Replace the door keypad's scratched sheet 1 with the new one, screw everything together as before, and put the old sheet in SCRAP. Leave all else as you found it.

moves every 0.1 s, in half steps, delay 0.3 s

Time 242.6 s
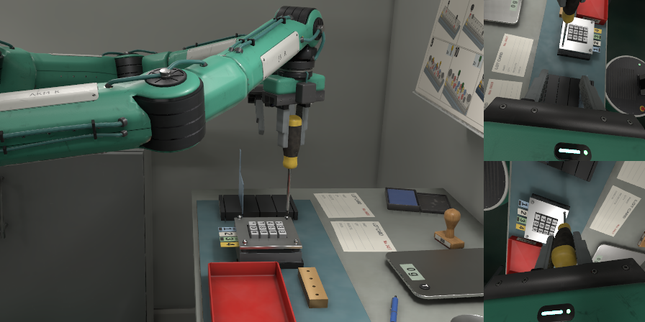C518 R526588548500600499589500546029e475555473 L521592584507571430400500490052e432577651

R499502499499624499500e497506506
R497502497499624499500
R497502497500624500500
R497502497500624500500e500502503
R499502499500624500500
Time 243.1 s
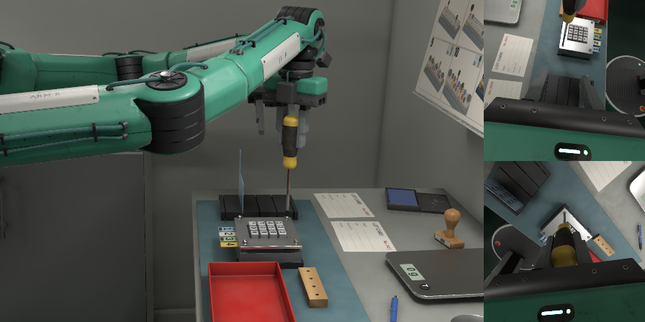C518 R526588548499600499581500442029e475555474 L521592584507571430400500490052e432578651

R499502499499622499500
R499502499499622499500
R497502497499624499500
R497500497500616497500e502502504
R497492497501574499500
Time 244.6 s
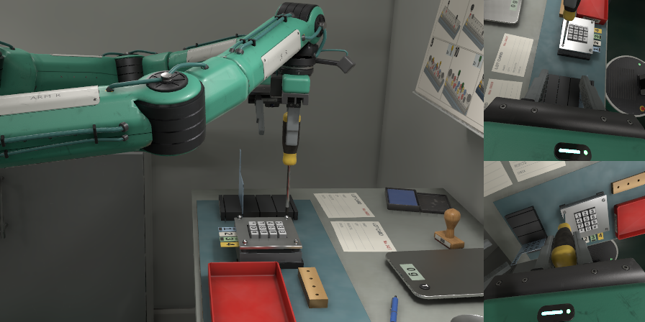C518 R526586548499600500518500402029e475555474 L521592584507571430400500490052e432578651

R497498497500378500500
R497498497500378500500e497494506
R497498497500378500500
R497498497500380500500
R497498497500378500500
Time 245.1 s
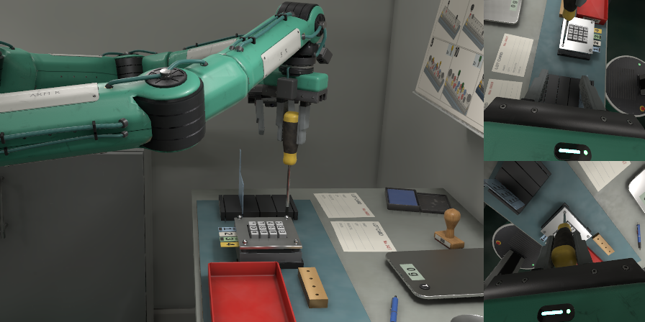C518 R526586548499600499596500472029e475554474 L521592584507571430400500490052e432578651

R499498499501378501500e497494503
R499498499501378501500
R498496496500378500500
R497496497500378500500
R499498499500378500500e499498504
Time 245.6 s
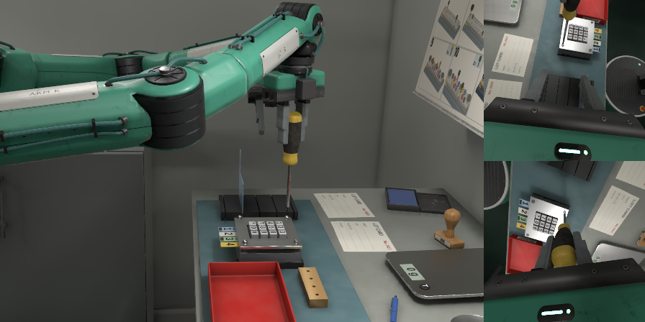C518 R526586548500600499576501565029e475553474 L521592584507571430400500490052e432578651

R499498499501378501500
R497496497501378501500
R497498497500386500500
R497506497500426500500e500502503
R497514497
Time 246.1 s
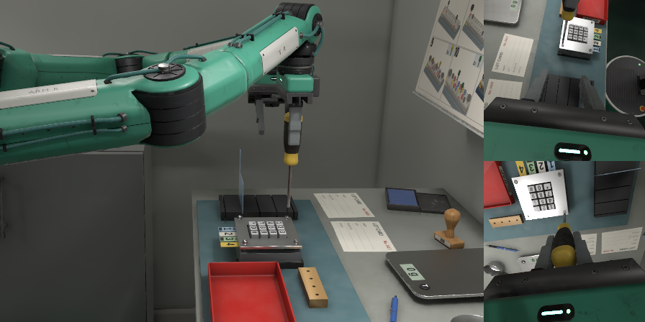C518 R526586548501600500466501594029e475553473 L521592584507571430400500490052e432578651

R497512497
R497504497500500500500
hold
hold
R499502499500550500500
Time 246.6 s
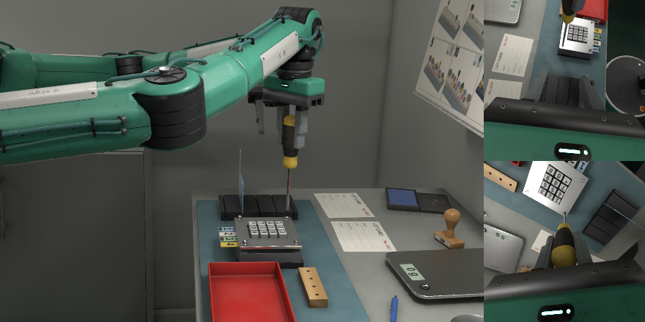C518 R526588548502600500429501571029e475554472 L521592584507571430400500490052e432578651

R497502497500598500500
R497502497500620500500e497502506
R498502496500624500500
R497502497500624500500
R497502497499624499500
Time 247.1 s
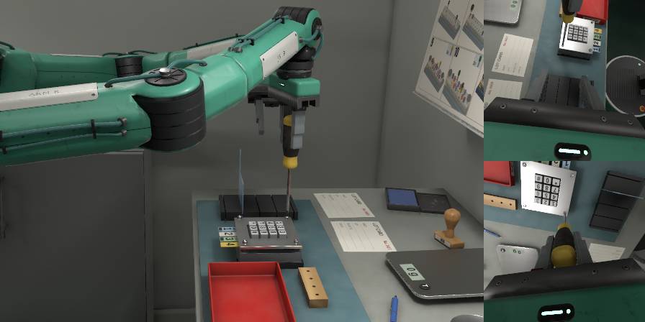C518 R526588548501600499466501594029e475554473 L521592584507571430400500490052e432578651

R497502497499624499500e499500510
R497502497499624499500
R497502497499624499500
R499502499500622500500
R500502497500622500500e499502510
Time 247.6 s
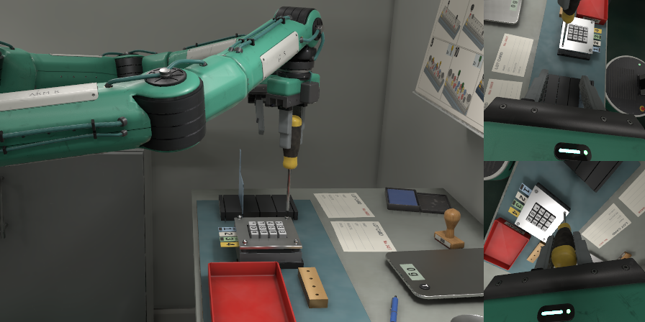C518 R526588548500600499576500564029e475554473 L521592584507571430400500490052e432577651

R497502497499624499500
R497502497499624499500
R497502497499622499500
R497502497500622500500e500506506
R497502497500624500500
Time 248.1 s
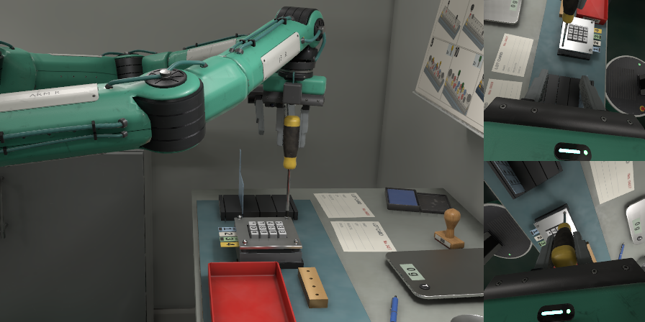C518 R526588548499600499596500471029e475555474 L521592584507571430400500490052e432578651

R497502497500624500500
R499502499499624499500
R499502499499622499500e499502504
R499502499499622499500
R497502497500624500500
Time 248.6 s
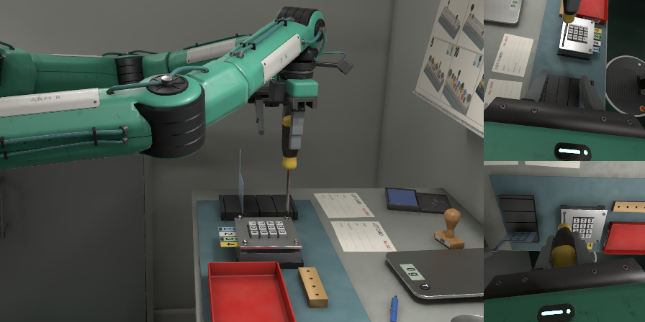C518 R526588548499600501517501402029e475557473 L521592584507571430400500490052e432578651

R497500497500616500500
R497492497500574500500
R497484497500522500500
R497484497500456500500e497484509
R496490499500406500500e496488507
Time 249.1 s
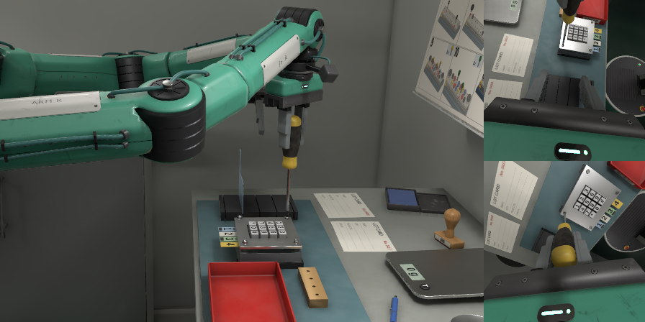C518 R526588548500600501424501436029e475558473 L521592584507571430400500490052e432578651

R497496497500384500500e497494509
R497498497501380501500
R497498497501378501500
R497498497501378501500e497494509
R497498497500378500500
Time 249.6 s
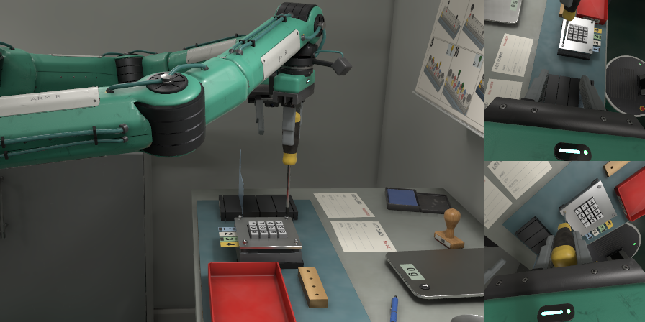C518 R526586548499600500474500403029e475556474 L521592585507571430400500490052e432578651

R497496497500378500500
R497496497500378500500e497494509
R500498497501378501500
R500498497501378501500
R497498497500378500500e499494504
